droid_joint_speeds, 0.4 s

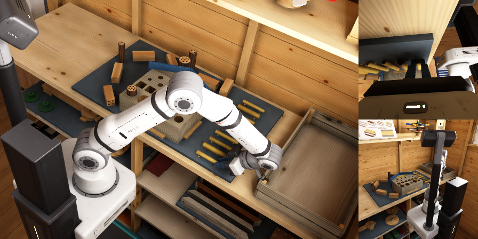R joints 59 38 96 21 87 21, 355 -330 915, -1 71 -71, -100 -2 -1, 13. Torso joints 441. Base. Camera -523 -658 2049, 60 36 -71, 58 -81 9

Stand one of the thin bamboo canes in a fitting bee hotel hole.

[-0.21, -0.53, 0.19, -0.04, -0.07, 0.29, 1.00, -0.001, 0.000, 0.000, 0.000]
